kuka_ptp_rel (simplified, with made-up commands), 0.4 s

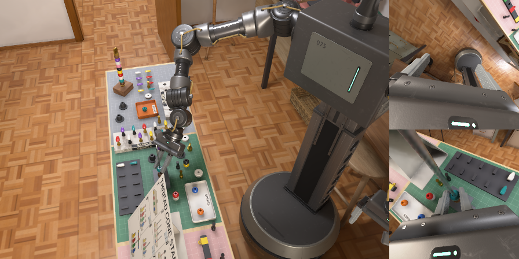R joints 69 45 -104 91 -15 -30 -81, 654 -278 96, 68 20 -71, 28 -96 0, 24. L joints -39 135 41 107 -72 30 142, 484 402 402, 0 0 -100, 0 -100 0, 110. Torso joints 837. Camera 1032 405 1160, -42 -52 -74, -78 63 0

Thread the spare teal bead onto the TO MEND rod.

R: PTP_REL {A1 -1.69, A2 -0.98, A3 -0.22, A4 -2.03, A5 1.95, A6 0.20, A7 -0.84}
R: GRIP(37.0)
L: PTP_REL {A1 -0.04, A2 0.01, A3 -0.02, A4 -0.09, A5 0.01, A6 0.01, A7 -0.07}
